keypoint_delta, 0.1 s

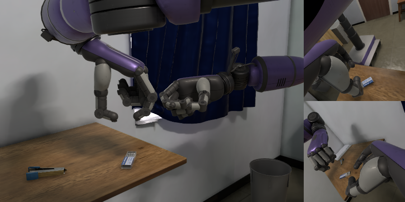R 86 288 1025, -35 29 -89, -93 1 37, 19, tips 29 50 195, 30 114 198, 11 76 130, -17 70 115, -37 68 104. L -82 269 850, 5 99 -12, -99 7 13, 23, tips 29 -47 195, 29 -117 197, 11 -76 130, -17 -70 116, -37 -69 104. Camera 1152, -1 25 97, 100 3 0

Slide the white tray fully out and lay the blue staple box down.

done
